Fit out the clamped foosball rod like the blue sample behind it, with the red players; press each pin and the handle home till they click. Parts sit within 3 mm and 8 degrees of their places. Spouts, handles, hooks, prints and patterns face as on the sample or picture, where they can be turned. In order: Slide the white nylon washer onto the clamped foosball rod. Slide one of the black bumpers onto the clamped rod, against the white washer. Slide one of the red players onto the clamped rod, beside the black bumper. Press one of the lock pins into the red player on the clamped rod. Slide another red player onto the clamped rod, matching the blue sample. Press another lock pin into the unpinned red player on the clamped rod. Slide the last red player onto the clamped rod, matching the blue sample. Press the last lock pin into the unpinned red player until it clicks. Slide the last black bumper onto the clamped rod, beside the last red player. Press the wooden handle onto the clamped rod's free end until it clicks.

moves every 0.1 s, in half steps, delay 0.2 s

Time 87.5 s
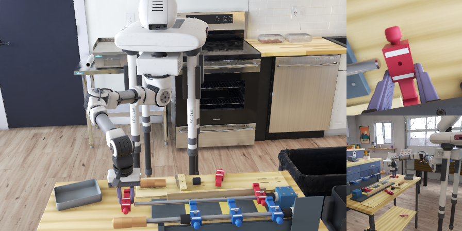C521 R454694529500600504400500492031e417625609

hold
R503500500
R506500501
R507498500
R510498500
R513498501
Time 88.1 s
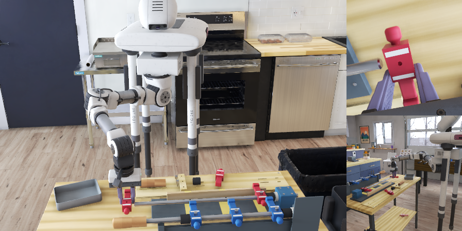C521 R454694529500600504400500492031e417625609

R517498500
R523498501
R531500502
R544500502
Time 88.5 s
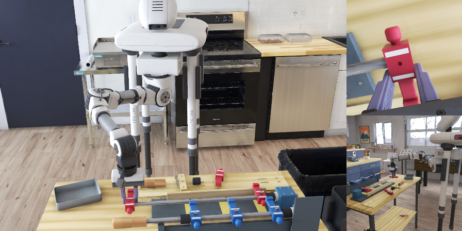C521 R458693529500600504400500492031e418625608

R560500503
R576500506
R589500506
R598500508
